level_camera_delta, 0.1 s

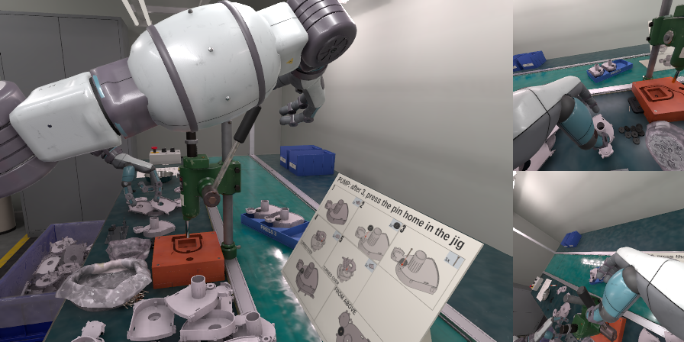R 31 29 713, -64 42 64, 77 36 53, 72, tips 21 11 153, 30 104 155, 6 104 154. L -364 347 1054, 23 91 -34, -90 7 -43, 33, tips 21 -19 154, 22 -91 155, 9 -54 93. Base. Camera 1231, 0 23 97, 100 -1 0

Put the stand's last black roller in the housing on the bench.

R500500500500500500499t500499500i500500500m500500500 L492503498506519502489t500490500i500504500m500500500 B500500500
